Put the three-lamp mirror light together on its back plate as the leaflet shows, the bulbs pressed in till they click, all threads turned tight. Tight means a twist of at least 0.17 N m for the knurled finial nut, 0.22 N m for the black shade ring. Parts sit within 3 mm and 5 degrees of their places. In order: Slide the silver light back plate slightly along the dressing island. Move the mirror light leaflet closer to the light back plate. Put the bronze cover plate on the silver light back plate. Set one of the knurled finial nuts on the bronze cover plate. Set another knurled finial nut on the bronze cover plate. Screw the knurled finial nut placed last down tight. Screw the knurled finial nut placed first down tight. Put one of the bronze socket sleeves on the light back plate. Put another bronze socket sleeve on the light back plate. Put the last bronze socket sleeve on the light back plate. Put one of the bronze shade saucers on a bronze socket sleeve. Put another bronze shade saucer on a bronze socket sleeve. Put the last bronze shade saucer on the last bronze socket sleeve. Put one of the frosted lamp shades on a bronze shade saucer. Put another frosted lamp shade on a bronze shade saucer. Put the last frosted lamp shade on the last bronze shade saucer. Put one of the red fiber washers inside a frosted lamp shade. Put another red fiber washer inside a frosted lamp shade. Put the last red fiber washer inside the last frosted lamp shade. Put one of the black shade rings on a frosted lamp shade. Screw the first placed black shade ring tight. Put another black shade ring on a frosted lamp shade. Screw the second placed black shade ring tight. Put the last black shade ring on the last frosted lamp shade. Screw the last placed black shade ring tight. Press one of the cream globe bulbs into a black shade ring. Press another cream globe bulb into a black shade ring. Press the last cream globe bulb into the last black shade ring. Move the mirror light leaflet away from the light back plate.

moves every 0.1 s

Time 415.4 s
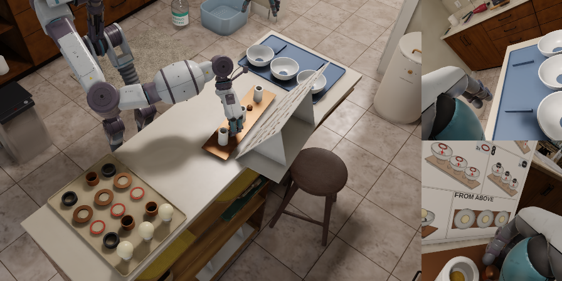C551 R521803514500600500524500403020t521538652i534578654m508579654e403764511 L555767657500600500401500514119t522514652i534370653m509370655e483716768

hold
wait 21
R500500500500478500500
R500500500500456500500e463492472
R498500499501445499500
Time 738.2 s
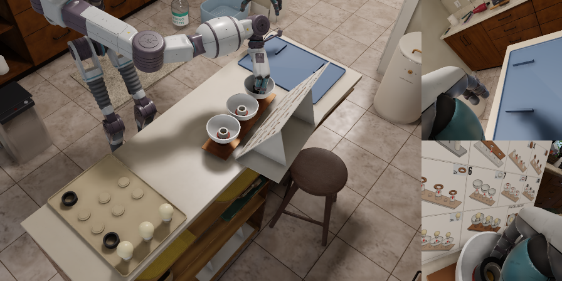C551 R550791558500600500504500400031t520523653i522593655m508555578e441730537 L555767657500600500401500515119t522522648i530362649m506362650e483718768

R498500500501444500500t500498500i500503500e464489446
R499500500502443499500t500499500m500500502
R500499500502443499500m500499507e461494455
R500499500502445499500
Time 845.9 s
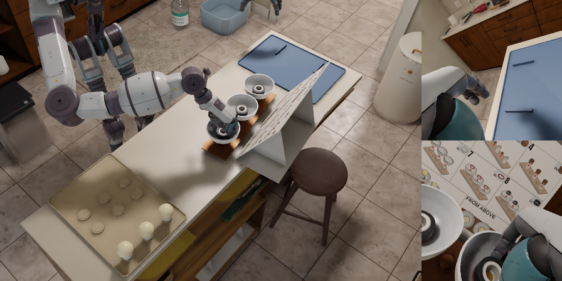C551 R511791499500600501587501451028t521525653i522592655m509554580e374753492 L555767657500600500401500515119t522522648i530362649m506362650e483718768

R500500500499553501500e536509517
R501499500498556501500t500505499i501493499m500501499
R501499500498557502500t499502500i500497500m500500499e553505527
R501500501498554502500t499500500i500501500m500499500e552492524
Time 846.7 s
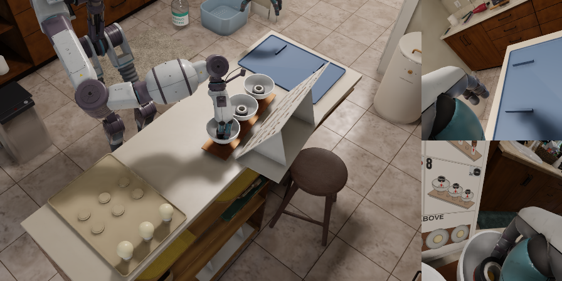C551 R511792499500600500516500401031t521523653i522594655m509555580e397754502 L555767657500600500401500515119t522522648i530362649m506362650e483718768

R497500500500447500500t500496500
R498499500501444499500
R499500500501445499500t499497500i499501500
R500500500502448498500i499501500
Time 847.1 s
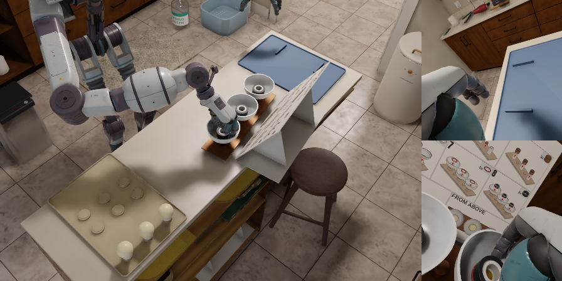C551 R511792499498600499575501434034t521521653i522596655m509555580e379751493 L554767657500600500401500515119t522522648i530362649m506362650e483718768

R500500500502452498500t500497500e473492488
R499500499502456498500t500497500
R499500498502459498500
R500500499502460499500
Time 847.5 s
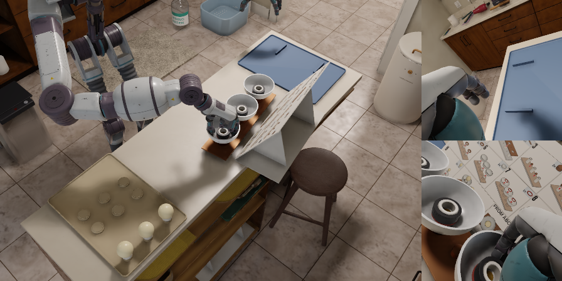C551 R510792499499600499600501499035t521520653i521596655m509555580e372748490 L555767657500600500401500515119t522522648i530362649m506362650e483718768

R500500499502460499500m500500501
R500500499502460499500
R500500499502459500500
R500500500501458500500t500499500i501502499
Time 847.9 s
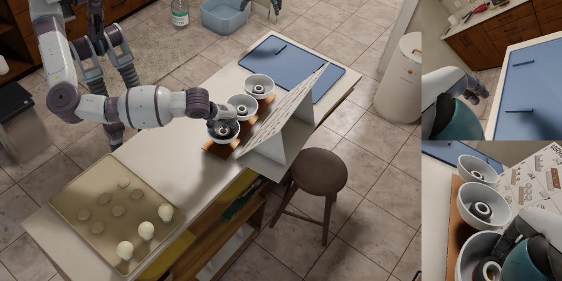C551 R510791499500600499584500554036t521519653i521596655m509555581e377748491 L555767657500600500401500515119t522522648i530362649m506362650e483718768

R500500500501455500500e541492514
R501500500501452500500
R501500500501449501500t500502500i500498500m500500512e559476522
R501501501500446501500t500505500i499496500
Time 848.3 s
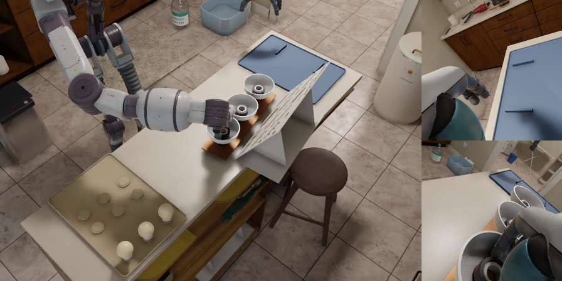C551 R510792499501600500531500595034t521521653i522596654m509554587e396743498 L555767657500600500401500515119t522522648i530362649m506362650e483718768

R501499500500454501500
R501499501500492502500t500504500i500496500e513493508
R500499500499532502500t500499500i500496500
R497500499500551501500e441517470
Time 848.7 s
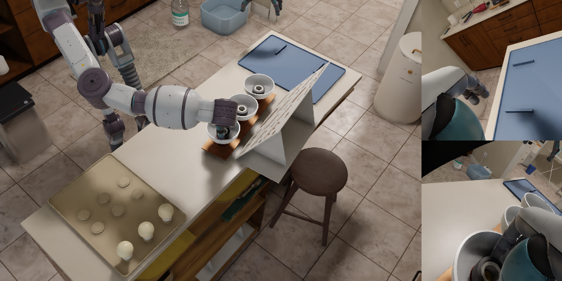C551 R511792499499600499524501597030t521523653i522592654m509554592e402740501 L556767657500600500401500515119t522522648i530362649m506362650e483718768

R497499500500552500500i500496500
R499498500500549499500t501504500i500498500
R501500501501545498500t501508499i501493499m500500497
R501500500501543498500t500510499i501490499m500499496e460501485
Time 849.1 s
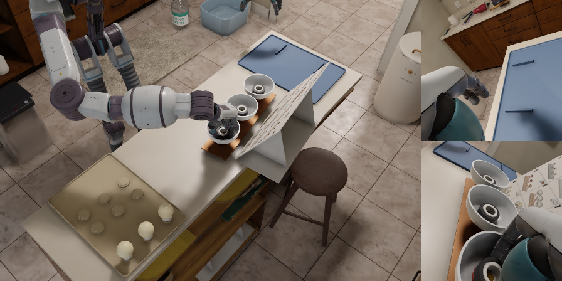C551 R510792499498600499581502559029t522524653i522592655m509555592e381744492 L555767657500600500401500515119t522522648i530362649m506362650e483718768

R500500499501541499500t500508499m500500496e469501489
R500499499500540499500t501509499i501491499m500500496e478516498
R500500499500540498500m500500496e485523502
R500500500499541499500t500508499m500500496
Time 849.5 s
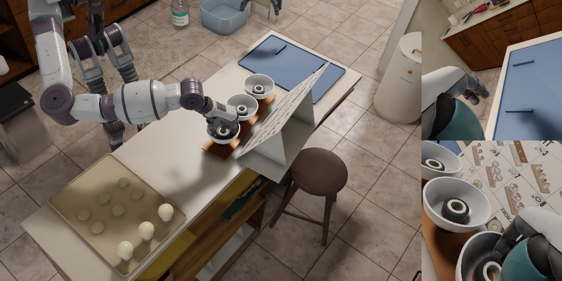C551 R511792499499600501600501499027t522525653i522592655m509554585e372749490 L555767657500600500401500515119t522522648i530362649m506362650e483718768

R500500500499541500500
R500500499499542500500m500500496
R500500499499546500500
R500500499498550500500m500500496
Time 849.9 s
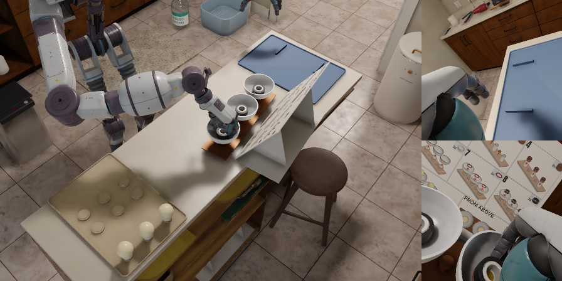C551 R511792499500600502580501440027t522525653i522592655m509554581e375752492 L555767657500600500401500515119t522522648i530362649m506362650e483718768

R500500499498554501500e538508518
R501500499498556502500t500505499i500493499m500501499
R501500499498557502500t500501500i500499500m500500501e553503527
R500500500498551502500t499500500i500501500m500500502e548491522
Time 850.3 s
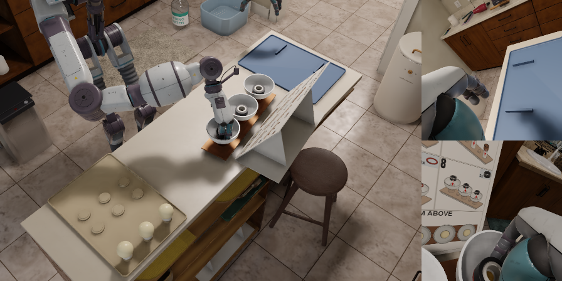C551 R511792499501600502524501403029t522524653i522592655m509555580e392756500 L555767657500600500401500515119t522522648i530362649m506362650e483718768

R500499500498531502500
R499499500t500499500i500501500
Ri500501500
Rt501497500i500504500
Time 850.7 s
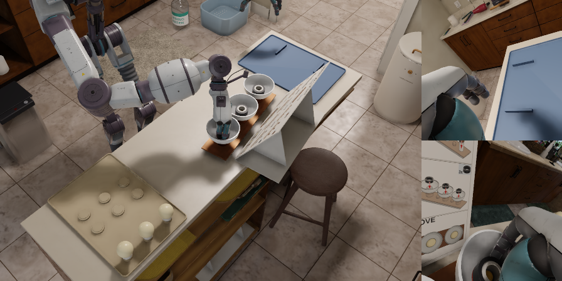C551 R511792499500600500497500400031t522523653i522594655m509555581e399753504 L555767657500600500401500515119t522522648i530362649m506362650e483718768

Rt500497500i500503500
hold
R502500500m500499504
hold
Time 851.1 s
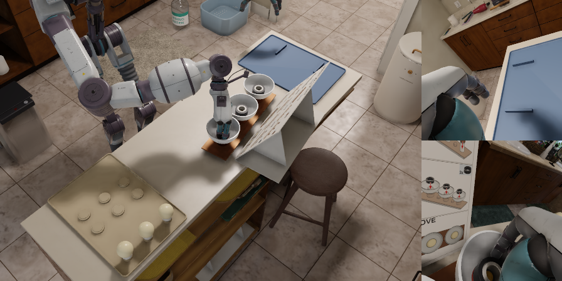C551 R511792499500600500498500400034t522521653i522597655m509554582e399753504 L555767657500600500401500515119t522522648i530362649m506362650e483718768

hold
hold
R500501500500478499500t500499500i500499500e479494485
R500501501501455499500
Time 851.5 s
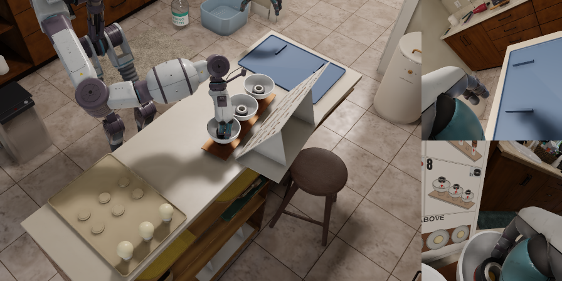C551 R512792499500600499517500401033t522521653i522596655m509554585e397752502 L555767657500600500401500515119t522522648i530362649m506362650e483718768

R497501499501444500500e447490469
R497501500501443499500
R498501500501446498500i499501500e455491479
R499500500502450498500e464484482
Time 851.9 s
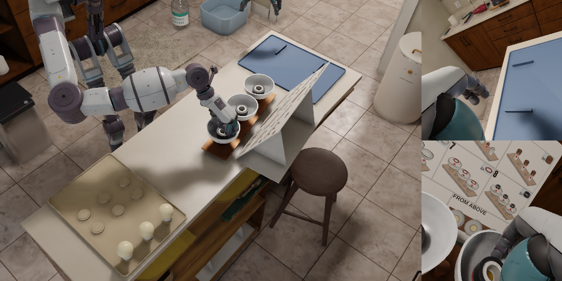C551 R511792499499600499581500442033t522521653i522595655m509554585e378748492 L554767657500600500401500515119t522522648i530362649m506362650e483718768

R499500500502454499500
R499500499502458499500i500501500
R500500499502460498500m500500501e491494496
R500500499502461498500
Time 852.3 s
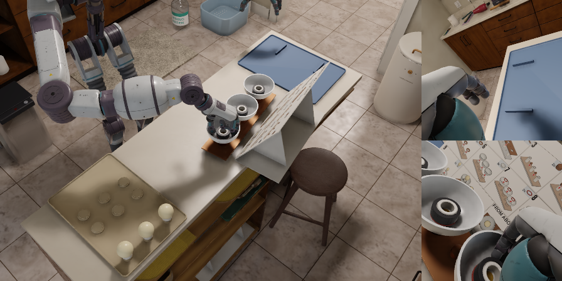C551 R511792499499600498600501491034t522521653i521596655m509554585e372743488 L555767657500600500401500515119t522522648i530362649m506362650e483718768

R500500499502461499500
R500501500502462500500m500500503
R500500500502461500500m500500505
R500501500501459500500
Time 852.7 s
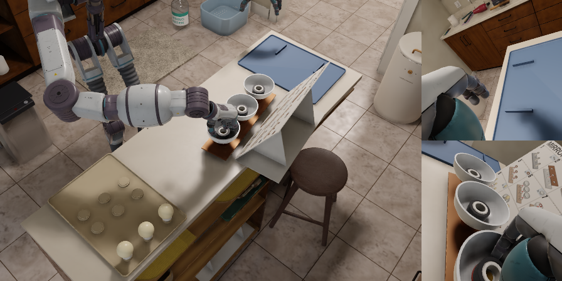C551 R511792499500600499586500551034t522520653i521596655m509553590e377743490 L555767657500600500401500515119t522522648i530362649m506362650e483718768

R500500500501457500500
R500500500501455500500m500501502e546488515
R500500500501452501500t499500500i500499500m500501502
R501500500500449501500t499504500i500496500
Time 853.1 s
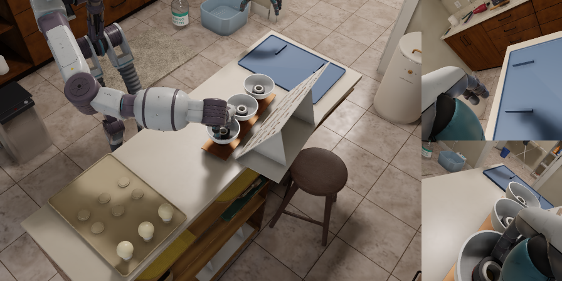C551 R510792499501600500537500593034t522521653i521595655m509554592e393741496 L555767657500600500401500515119t522522648i530362649m506362650e483718768

R501501501500447501500t500505500i501495500e567478536
R501500501500475501500i501495500
R501498501500518502500t500500499i500499500
R498500499499546502500t500504499i500496499m500500499e448515471
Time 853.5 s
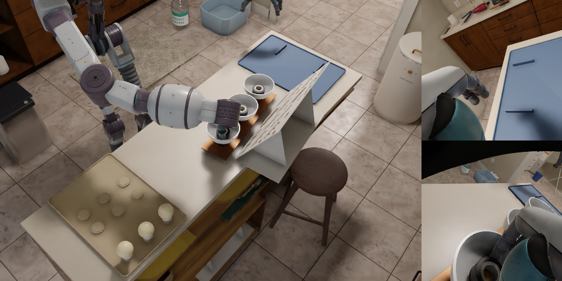C551 R511792499500600500526500597030t520522653i522591655m509555592e405737502 L556767657500600500401500515119t522522648i530362649m506362650e483718768

R496499499500553501500t501508499i500493499m500499496
R497499500500551499500t501510499i501491498e441509473
R500500501501547499500t501508499m500500496
R500499501501544499500i501488498m500500496
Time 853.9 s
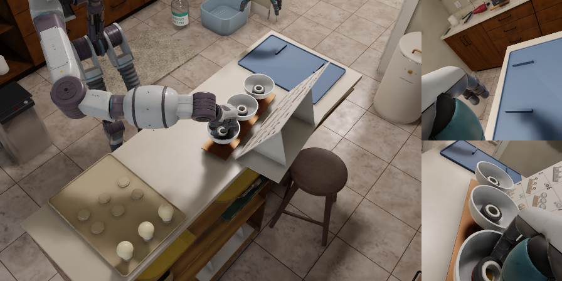C551 R511792499498600500582502558028t520524653i522591654m509554588e383741491 L555767657500600500401500515119t522522648i530362649m506362650e483718768

R500499501501541498500i501489499m500500496e465495486
R499499501500539498500t502509499i501490499m500500496e473497490
R499500501500538498500m500500496e481514498
R500500502500539499500e489533507
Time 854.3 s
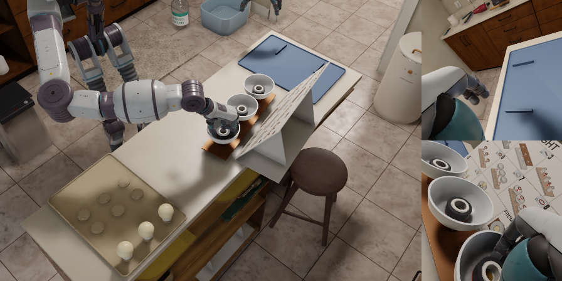C551 R511792498499600500600501506028t520524653i522591655m509554582e372741488 L555767657500600500401500515119t522522648i530362649m506362650e483718768

R500500501500541500500m500500497e497531509
R500500501499543500500
R501500501498546500500i501490498m500501498
R501500502498549500500
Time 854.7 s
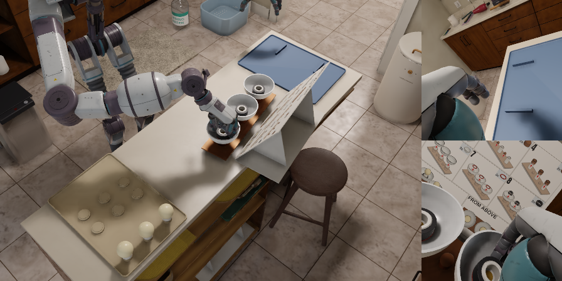C551 R511792498500600501584501446028t520524653i522591655m509555580e374751491 L555767657500600500401500515119t522522648i530362649m506362650e483718768

R501500501499552501500e535509516
R502500501499555501500t502507499i501492499m500501499
R502499501498557501500t500503500i500496500e551506526
R502499502498556502500t500501500i500501500m500499500e554495525
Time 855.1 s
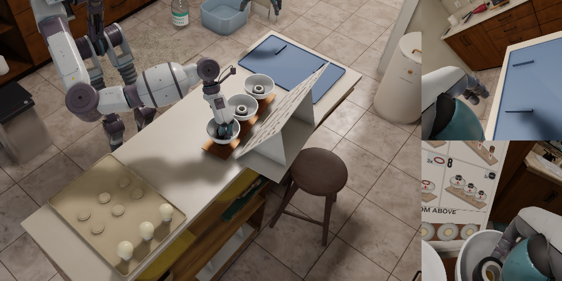C551 R511792498501600502522502402030t520523653i522592655m509556579e389755499 L555767657500600500401500515119t522522648i530362649m506362650e483718768

R502499501498539502500t501500500m500499501e540487516
Rt501499500i500501500
R500500500498487501500
R498501500499462501500t500497500i500502500
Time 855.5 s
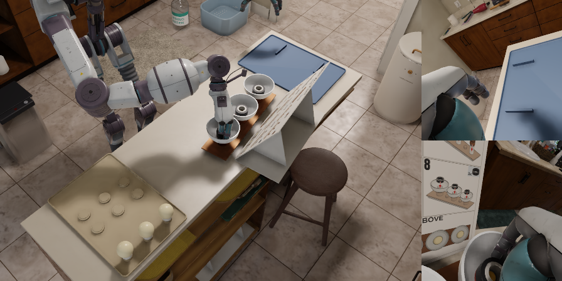C551 R512792499500600500513500401030t520523653i522593655m509555580e397752502 L555767657500600500401500515119t522522648i530362649m506362650e483718768

R497500499500448500500
R497500500501444499500t500497500
R499500500501445499500t500499500
R499500500502448499500t500499500e462493484
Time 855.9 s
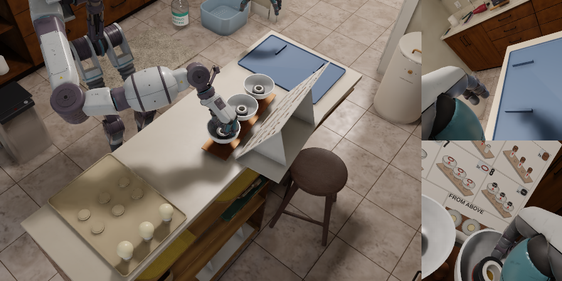C551 R511792499498600499578501438033t520521653i522595655m509555580e380750493 L554767657500600500401500515119t522522648i530362649m506362650e483718768

R500500500502451498500
R499500499502456498500
R499500499502459498500m500500501
R500500499502461499500
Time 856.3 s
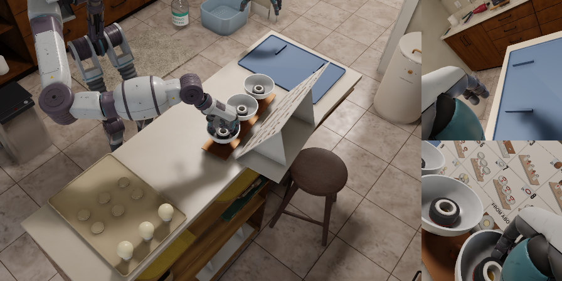C551 R511792499499600499600501495033t520521653i522595655m509555580e372747489 L555767657500600500401500515119t522522648i530362649m506362650e483718768

R500500499502461499500
R500500500502461499500
R500500500502460499500m500500502e521499506
R500500500501458500500
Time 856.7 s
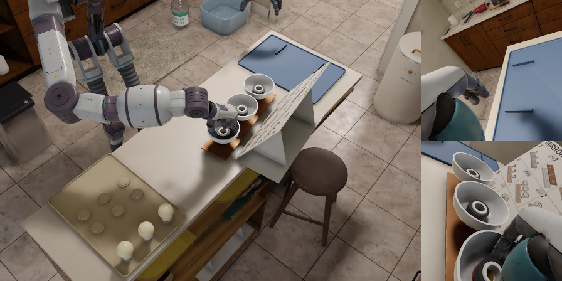C551 R511792499500600499587500549034t520521653i522595655m509555582e376746491 L555767657500600500401500515119t522522648i530362649m506362650e483718768

R500500499501457500500
R501500500501454501500m500500501
R501500500501451501500t501500500i500499500m500499508e555481521
R501500501500447501500t501503500i500496500m499500510
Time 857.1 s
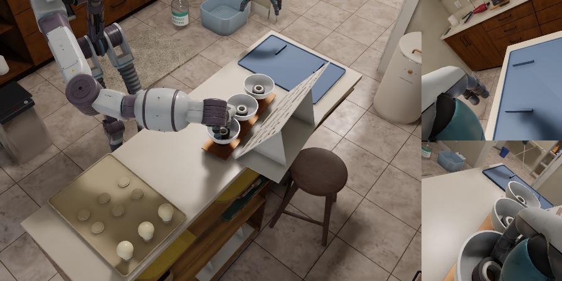C551 R510792499501600500538500593032t521521653i522595655m509554587e394743497 L555767657500600500401500515119t522522648i530362649m506362650e483718768

R500500500500446501500t501504500i501495500
R501500502500475501500i500495500e533486517
R501499501500518502500t500499501i500499500
R498499499499546502500t500504500i500497500
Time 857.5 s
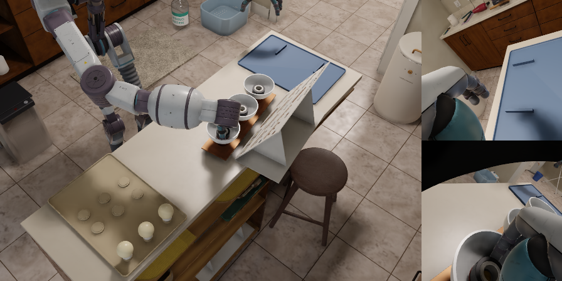C551 R512792499500600500517500599030t521522653i522591655m508555592e405738502 L556767657500600500401500515119t522522648i530362649m506362650e483718768

R496499499500553501500t501508499i501494499m501500497e438517470
R498499500501551499500t501510498i501491498m501500496e441510474
R500500501501547498500t501508499i501490498m500500496
R501499501500544498500t502508499i501487498m500500496
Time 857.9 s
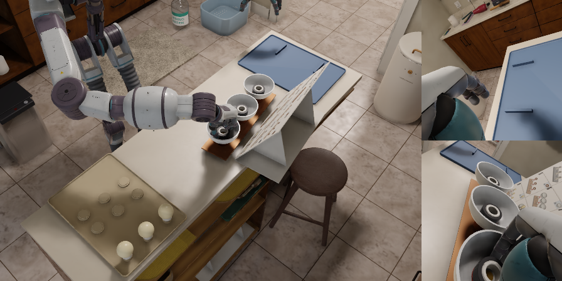C551 R511792499499600499582502558029t521524653i522591654m509555588e383743492 L555767657500600500401500515119t522522648i530362649m506362650e483718768

R500499501500542499500i501488498m500500496
R499499501501540499500t501510499m500500496e474509494
R499499501500539498500i501490499m500500496e482528503
R500500501500540498500e490535508
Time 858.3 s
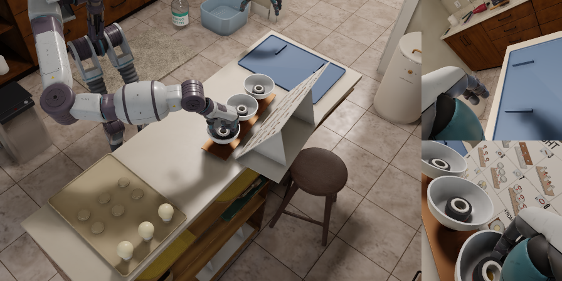C551 R511792499499600500599501512028t520524653i522591655m509555583e373747490 L555767657500600500401500515119t522522648i530362649m506362650e483718768

R500499501499542499500t502509499m500500496
R501499501499543500500
R501500501499546500500
R501500501499549500500i501488498m500501499
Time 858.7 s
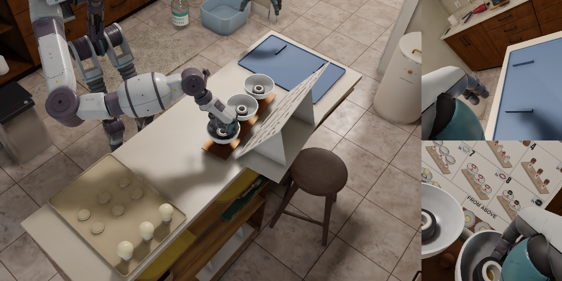C551 R511792498500600501583501445028t521524653i522591655m509555579e374754493 L555767657500600500401500515119t522522648i530362649m506362650e483718768

R501500501498553501500
R502500501498555501500t501507499i501491499e545508523
R502499501498557501500t500503500i500497500
R501499501498555502500t501500500i500501500m500499500e552493524
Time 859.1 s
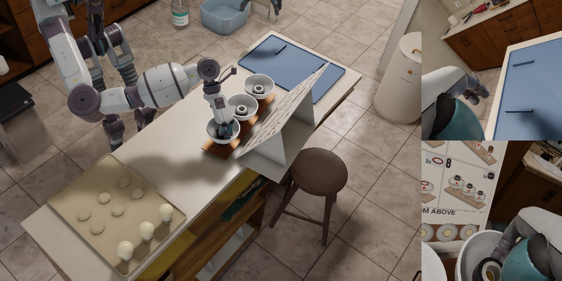C551 R511792499501600502520501402030t520523653i522592655m509556579e390759501 L555767657500600500401500515119t522522648i530362649m506362650e483718768

R501500502498537502500t501500500e538487514
R501499501498516502500t501499500i500501500
Rt500498500
Rt500496500i500502500
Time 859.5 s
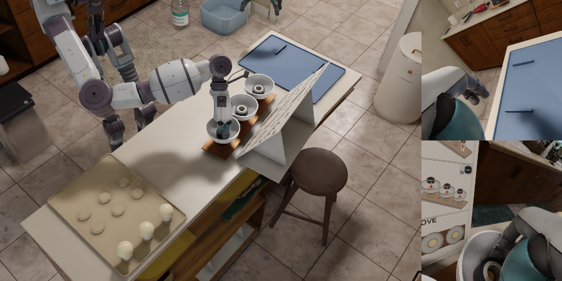C551 R511792499500600500497500400030t521523653i522594655m509555579e400756505 L555767657500600500401500515119t522522648i530362649m506362650e483718768

Rt500494500i499503500
Ri499504500
Rt500495500i499503499
Ri500503499
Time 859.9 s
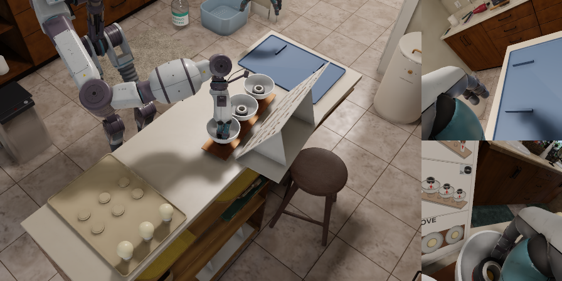C551 R511792499500600500497500400035t521520653i521596655m509555579e400755505 L555767657500600500401500515119t522522648i530362649m506362650e483718768

Rt500495500
hold
R500501500500491500500
R501501500500473500500t501501500i500499500m500500514
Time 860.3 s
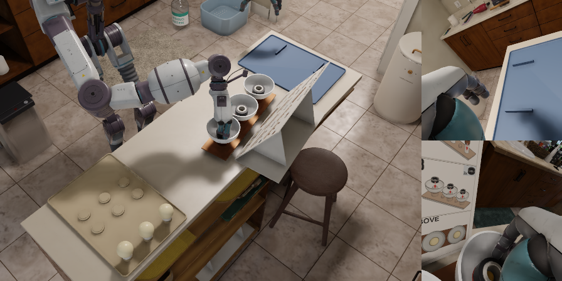C551 R511792499500600500502500400036t521519653i521597654m509555579e399755504 L555767657500600500401500515119t522522648i530362649m506362650e483718768

R500502500501460499500t501508500i501493500m500499512e462493477
R498501500501455499500t501514499i502487499m500500505
R497500499501455499500t501514498i502486498m500500496
R498500500501454499500t499495500i499504500m500500503e461494481
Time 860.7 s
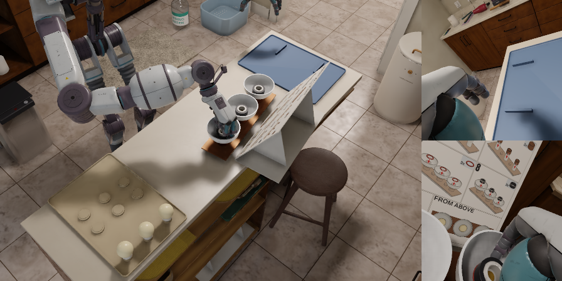C551 R511792499499600499564500423027t523526653i522592654m509554587e384752496 L555767657500600500401500515119t522522648i530362649m506362650e483718768

R499499500501454499500t498493501i499505501
R499499499502454498500t498492501i499506501
R499499499502464498500t500509499i501491499m500501500e479493491
R499501498502482498500t501521497i503480497m500500496
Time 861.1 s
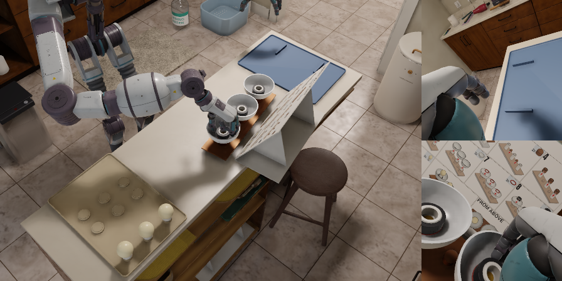C551 R511792499499600499595500469028t522524653i522591654m509554592e373749491 L555767657500600500401500515119t522522648i530362649m506362650e483718768

Rt502529494i504473494
Rm500500496
R500500500500505500500t501527493i503476494m500500496
R500500500500514500500m500500496
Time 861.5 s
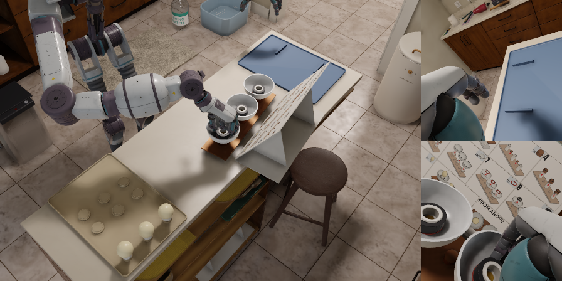C551 R511792499500600500594500465025t521526653i522590654m509554586e372749490 L555767657500600500401500515119t522522648i530362649m506362650e483718768

R500500500500521500500m500500496
R500500500500524500500m500500496
R500500500500525500500
R500500499499525501500t503525494m500500497e516501506
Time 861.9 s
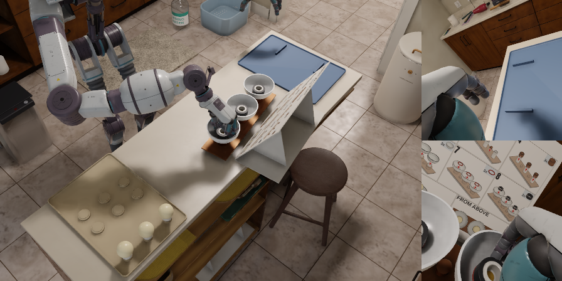C551 R511792499501600501576500436025t521527653i522591654m509554582e376752492 L555767657500600500401500515119t522522648i530362649m506362650e483718768

R500500500499519501500
R500500500499510501500i504475494m500501498
R500500500
hold
